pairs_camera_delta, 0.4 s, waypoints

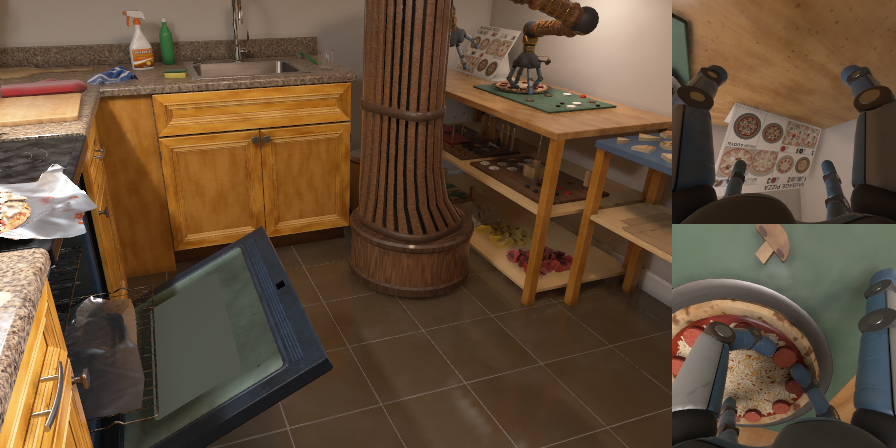R 940 -679 2657, 0 90 43, -100 -2 5, 36, tips 0 -28 162, 137 0 165, 0 28 163, -135 0 166. L 667 -925 2901, 36 53 77, -91 38 16, 195, tips 0 110 179, 110 0 179, 0 -110 179, -110 0 179. Base. Camera 1353, 0 -90 -43

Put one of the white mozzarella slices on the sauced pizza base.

R: position x=+19 y=-30 z=-22 rotation rx=-0.2 ry=+6.6 rz=+3.7 grip=+11 thumb thumb_x=+0 thumb_y=-6 thumb_z=+0 index index_x=+6 index_y=+0 index_z=-5 middle middle_x=+0 middle_y=+6 middle_z=+0 ring ring_x=-7 ring_y=+0 ring_z=-5 | L: position x=+0 y=+0 z=+0 | base forward=+0 left=+0 turn_left=+0.0
